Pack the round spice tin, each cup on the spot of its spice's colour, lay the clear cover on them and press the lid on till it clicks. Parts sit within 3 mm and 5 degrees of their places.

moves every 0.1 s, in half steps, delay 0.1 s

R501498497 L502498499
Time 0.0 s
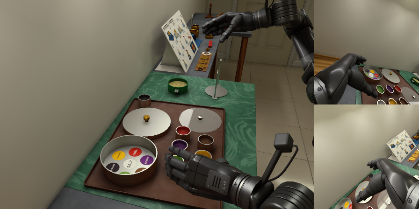C532 R544563469417549475468494594096t515488623i521606624m504606625r487607622l472604602e638570515 L518599358491550586597524496096t515512623i521394624m504394625r487393622l472396602e579645283

Rm500498500
Ri498500500m500481499r500489501l500498501
Ri496500500m500456485r500458494l502476507
R500498500i495500500m502445462r502437467l506446496 L499498498
Rm502460457r503450448l507440468
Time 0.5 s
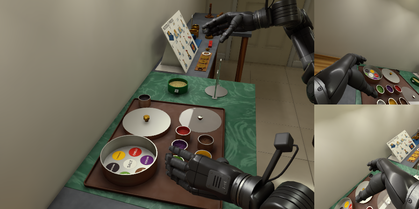C532 R544563469417549475468494594091t515488623i519605624m504583622r487589622l472597606e638570515 L518599359491550586597524496096t515512623i521394624m504394625r487393622l472396602e579645283

Ri498500500m502483470l505463455
Rr501497480l501490465
Rm500499494l500500486
Rm500500495r500501495l500501494
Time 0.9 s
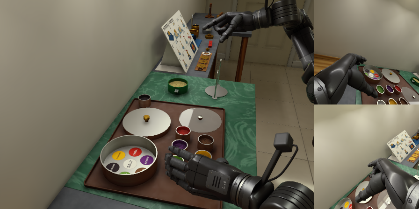C532 R544563469417549475468494594071t515488623i515605624m506543579r490539571l479538566e638570515 L518599358491550586597524496096t515512623i521394624m504394625r487393622l472396602e579645283

hold
R501502502r500500498
R500506506497500499500r500500499
R498514511495498498500
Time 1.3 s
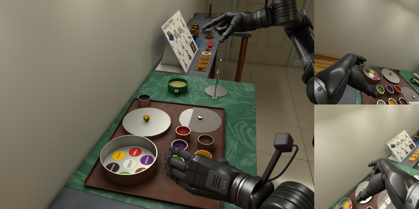C532 R544564470417549475468494594072t515488623i515606624m506543574r490540567l478539560e638570515 L518599358491550586597524496096t515512623i521394624m504394625r487393622l472396602e579645283

R495520517492498496500e507524508
R494528519492498496500e512528511
R493532524490496495500e510536511
R492538524487496494500e507544514
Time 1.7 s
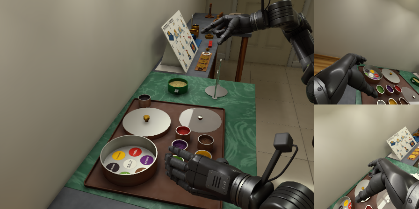C532 R543568472418550472467498594072t515488623i515606624m506543574r490540566l479539560e639574516 L518599358491550586597524496096t515512623i521394624m504394625r487393622l472396602e579645283

R490546527485496493500e503554516
R488554526485496493500e501560515
R485562524482496491500e496568514
R484568521480496490500e491574512
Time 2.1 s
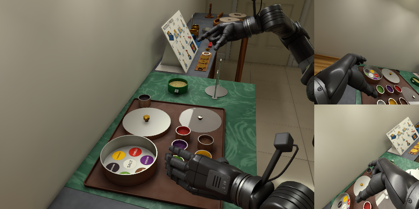C532 R541576477421550465464509593072t515488623i515606624m506543574r490540566l479539560e639585519 L518599358491550586597524496096t515512623i521394624m504394625r487393622l472396602e579645283

R480572516479496488500
R477576506481496488500
R473582495482496485500e462576501
R470584476482492485500e451574494
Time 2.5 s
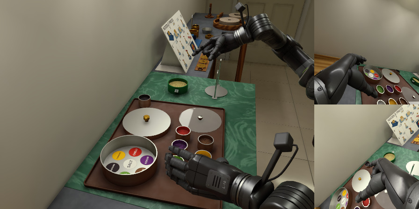C532 R538590480426550456462524590072t515488623i515606624m506543574r490540566l479539560e636599521 L518599359491550586597524496096t515512623i521394624m504394625r487393622l472396602e579645283

R465580455484488484500e440574492
R463582439488484483500e433566485 L501498497
R461576420490478482500e420562477
R462570403494474483500e412554472
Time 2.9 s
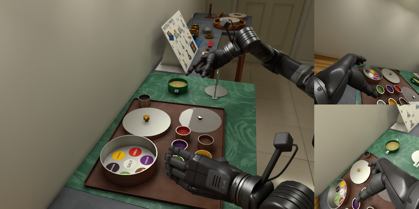C532 R532606473435552445459537584072t515488623i515606624m506543574r490540566l479539560e626613520 L518599359491550586597524496096t515512623i521394624m504394625r487393622l472396602e579645283

R464560387499472485500e405540466
R471554375505468485500e401528461
R479546368511466488500e399514453
R485538367514466491500e402502452
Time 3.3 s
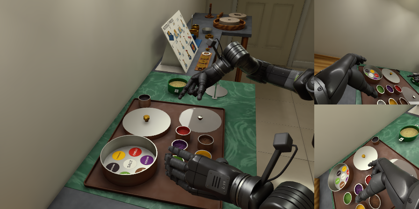C532 R525619452452557434449543574072t515488623i515606624m506543574r490540566l479539560e608622513 L518599358491550586597524496096t515512623i521394624m504394625r487393622l472396602e579645283

R493534367518466491500e403492447
R501528370523464494500e406480444
R508526378527466497500e414472441
R513524392529468498500e422464443
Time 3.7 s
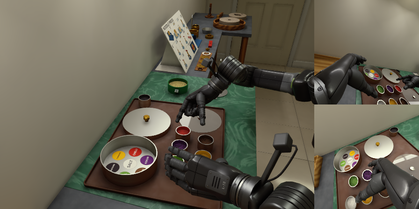C532 R524627427472568432435539566072t515488623i515606624m506543574r490540566l479539560e589621503 L518599358491550586597524496096t515512623i521394624m504394625r487393622l472396602e579645283

R515522404530470500500e429458442
R517520416533472503500e435454442
R517520428534474505500e445452445
R517518441532478506500e454450446
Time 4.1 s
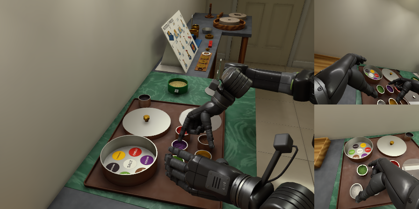C532 R526632408484580443423526558072t515488623i515606624m506543574r490540566l479539560e575613492 L518599358491550586597524496096t515512623i521394624m504394625r487393622l472396602e579646283

R517516452530480506500e462452448
R513514464528484507500e469456456
R509512471525486506500e475460458
R508510480523490505500e479466465
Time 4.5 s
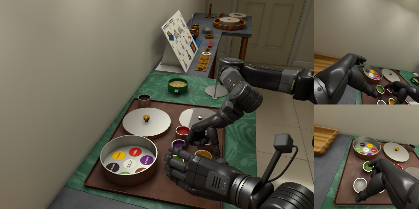C532 R529636398488590459414511550072t515488623i515606624m506543574r490540566l479539560e567604482 L518599358491550586597524496096t515512623i521394624m504394625r487393622l472396602e579645283

R507506485519492506500e484470472
R507504489515494505500e488476479
R504502494510496503500e493484486
hold
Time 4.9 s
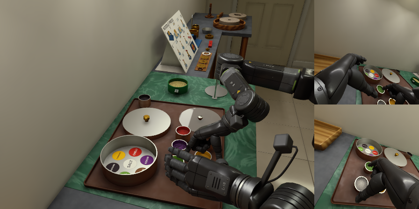C532 R530639395486595471411502546072t515488623i515606624m506543574r490540566l479539560e564598476 L518599358491550586597524496096t515512623i521394624m504394625r487393622l472396602e579645283

R503500501503498501500
hold
hold
hold
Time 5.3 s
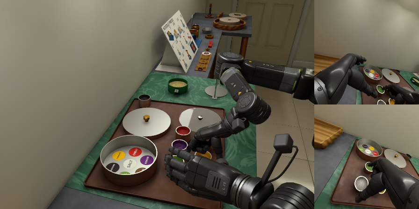C532 R530639395486595473411500545072t515488623i515606624m506543574r490540566l479539560e563597476 L518599358491550586597524496096t515512623i521394624m504394625r487393622l472396602e579645283

hold
hold
R503496503
hold
hold
R503498501
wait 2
R504516501t500504501i500496501
R506536500t500510501i500491501
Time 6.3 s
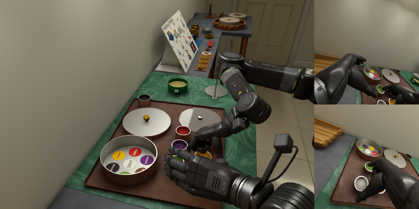C532 R530639395486595473411500545072t515488623i515606624m506543574r490540566l479539560e564597476 L518599358491550586597524496096t515512623i521394624m504394625r487393622l472396602e579645283

R506552500t500511501i500489501
R504552499498500501500t500513500i500487500
R504550501t500506501i500493501
R503542501t501522500i501478500m500500497r500500498l500500498e501520497
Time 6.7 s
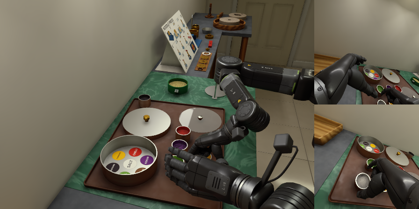C532 R531647395486595473411500545052t515500624i515592625m506543574r490540566l479539560e563602476 L518599358491550586597524496096t515512623i521394624m504394625r487393622l472396602e579645283

R503526501t500502500i500498500m500501500r499500500l501500500
Rt500515499i500486499m500500499r500500499l501500499
R503502501t499494499i499508499m500500502r500500501l500500501
hold
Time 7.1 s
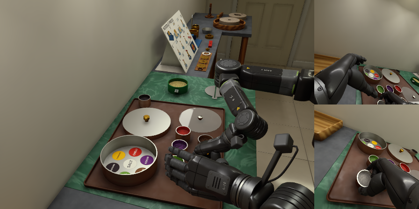C532 R531653395486595472411500545036t516511625i516581626m506544573r490540565l479539559e564605476 L518599358491550586597524496096t515512623i521394624m504394625r487393622l472396602e579645283

Rt500493499i500509499
Rt500497500i500503500
Rt500506500i500493500
R501500502i500493500
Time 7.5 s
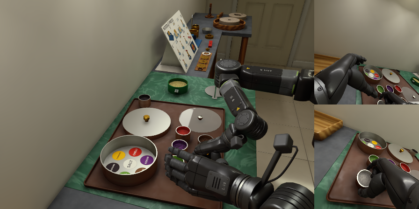C532 R531653395486595472411500545047t515505624i515589625m506544574r490540566l478539560e564605476 L518599358491550586597524496096t515512623i521394624m504394625r487393622l472396602e579645283

Ri500494500
Rt500504500i500494500
hold
Rt501506500i501493500m500500499
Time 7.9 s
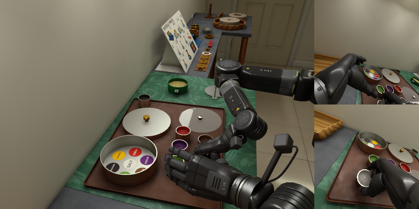C532 R531654395486595472411500545036t515511624i515581625m506544574r490540566l478539560e564605476 L518599358491550586597524496096t515512623i521394624m504394625r487393622l472396602e579645283

Rt502525496i503476496m500500497r500501498l501500498
Rt504541489i505461488r500500497
R502488499t504546485i505457484m500500497r500500497l501500497
R502472499i504456484m500500497r500500497
R502450499500502500500t504541488i502459486m500500497r500500497l501500498
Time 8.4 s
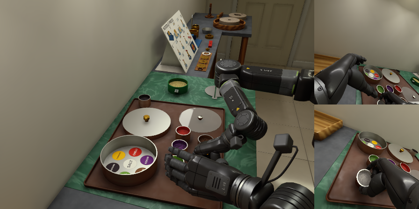C532 R531653395486595472411500545033t515514624i518579625m506544571r490540563l479539557e564605476 L518599358491550586597524496096t515512623i521394624m504394625r487393622l472396602e579645283

R503434501500504500500t504534491i503464490m500500497r500500497l500500498
R489422506500510500500t503527495i502472494m500500497r500500497l500500498e498456494
R467422514500518500500t503519497i501480497m500500497l500500498e497456492
R438438522500526500500t502514498i501485498m500500497r500501497l500501498e496464489
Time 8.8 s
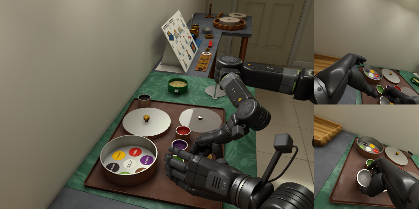C532 R530642395485595473412500548033t515514624i515579625m506544567r490540560l479539555e563599475 L518599358491550586597524496096t515512623i521394624m504394625r487393622l472396602e579645283

R413468531500530500500t501510499i502489499m500500497l500501498e495482485
R398488536500532500500t500509499i501490499m500501498l500501498
R393498540500532500500t500514498i501486498r499501499l500501499
R395502539500530500500t501523496i502478496r499502500
